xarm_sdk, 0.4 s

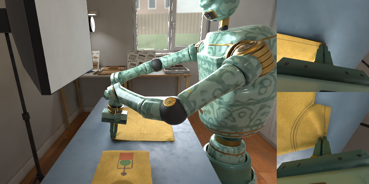R 665 -198 22, 30 0 -95, 81 53 25, 4. L 590 119 24, 14 0 -99, 99 1 14, 3. Base. Camera 439 844 461, 4 -95 -30, -100 -3 -2
right.set_servo_cartesian([665.2, -197.7, 22.2, 165.1, 9.3, 120.5])
right.set_gripper_position(32)
left.set_servo_cartesian([590.0, 119.0, 24.1, 172.1, -0.2, 90.7])
left.set_gripper_position(22)
base.move(0.0, 0.0, 0.0)

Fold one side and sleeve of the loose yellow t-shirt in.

right.set_servo_cartesian([653.5, -197.9, 63.4, 159.8, 9.1, 111.9])
right.set_gripper_position(46)
left.set_servo_cartesian([584.6, 119.0, 40.5, 166.3, 0.4, 90.7])
left.set_gripper_position(0)
